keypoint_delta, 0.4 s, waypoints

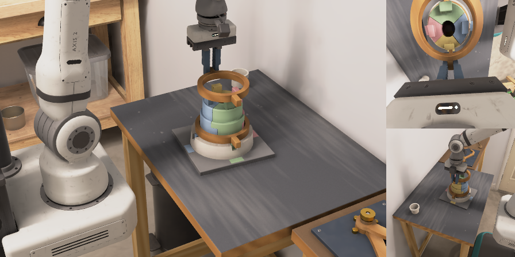R 38 654 1257, 0 100 1, -93 0 -37, 13. Camera 832, -1 55 84, 100 1 0

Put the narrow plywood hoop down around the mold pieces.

R499505500488499493512499502
